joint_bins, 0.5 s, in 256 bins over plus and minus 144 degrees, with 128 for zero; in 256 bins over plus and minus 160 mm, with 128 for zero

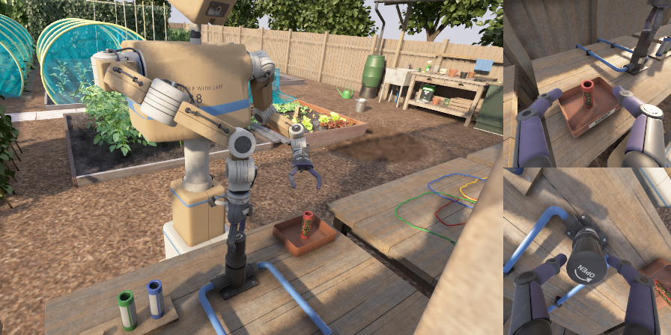R joints 86 -4 -121 57 -62 12 28, 440 -98 164, 0 0 -100, -62 79 0, 62, tips 0 -40 146, 0 39 146. L joints -31 26 19 104 -45 10 105, 329 305 180, 77 -54 -34, -58 -82 0, 80, tips 0 48 146, 0 -48 147. Torso joints 725. Base. Camera 973 -485 730, -70 56 -44, 60 80 6

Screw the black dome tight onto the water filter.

130 127 123 130 132 131 76 127 128 128 128 128 128 128 128 128 128 128 128 128 128 163 128 128 128 128 128 128 127 128 128 128
